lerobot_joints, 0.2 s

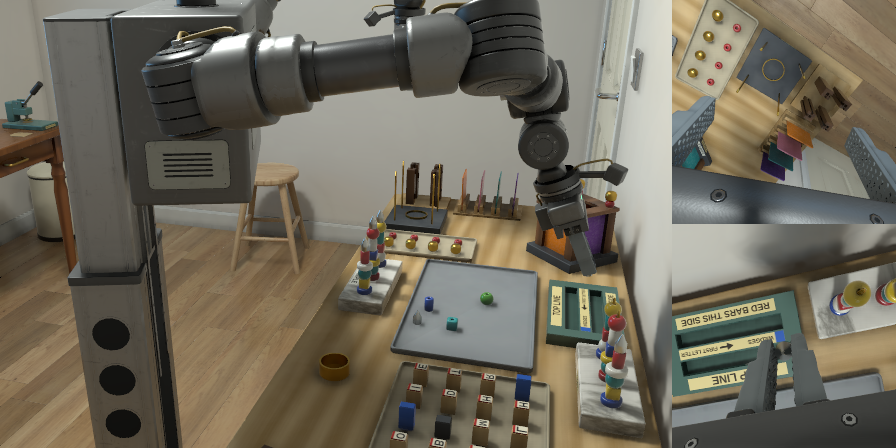R joints 102 16 -117 88 -67 -12 1, 647 -189 142, 39 -14 -91, -34 -94 0, 14. L joints -32 135 40 116 -70 32 149, 447 380 334, 0 0 -100, 0 100 0, 110. Torso joints 746. Camera 199 -1146 592, 6 93 -36, 100 -6 0
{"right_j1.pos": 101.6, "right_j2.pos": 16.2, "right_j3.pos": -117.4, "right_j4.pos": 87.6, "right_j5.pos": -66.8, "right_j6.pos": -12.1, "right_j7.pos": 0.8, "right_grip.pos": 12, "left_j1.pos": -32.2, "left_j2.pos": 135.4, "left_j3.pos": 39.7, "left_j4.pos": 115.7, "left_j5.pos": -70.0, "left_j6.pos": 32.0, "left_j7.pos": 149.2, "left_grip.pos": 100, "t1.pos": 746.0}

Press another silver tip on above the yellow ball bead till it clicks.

{"right_j1.pos": 103.5, "right_j2.pos": 21.6, "right_j3.pos": -118.9, "right_j4.pos": 86.7, "right_j5.pos": -64.7, "right_j6.pos": -10.3, "right_j7.pos": -5.5, "right_grip.pos": 0, "left_j1.pos": -32.4, "left_j2.pos": 135.4, "left_j3.pos": 39.7, "left_j4.pos": 115.9, "left_j5.pos": -69.9, "left_j6.pos": 31.7, "left_j7.pos": 149.3, "left_grip.pos": 100, "t1.pos": 747.8}
